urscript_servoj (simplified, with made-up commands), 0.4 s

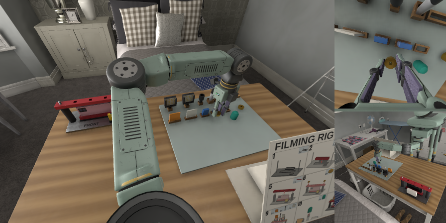R joints -10 106 90 97 74 88 -104, 625 -336 71, 0 0 -100, 29 -96 0, 27. Torso joints 600. Base. Head -12 46. Camera 235 -17 532, 68 -14 -72, -20 -98 0
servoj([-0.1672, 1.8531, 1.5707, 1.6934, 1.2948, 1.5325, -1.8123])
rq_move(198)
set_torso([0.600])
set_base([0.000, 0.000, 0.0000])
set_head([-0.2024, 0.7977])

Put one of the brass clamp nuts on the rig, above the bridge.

servoj([-0.3449, 1.9180, 1.4421, 1.7341, 1.2054, 1.6390, -1.7412])
rq_move(217)
set_base([0.000, 0.000, 0.0001])
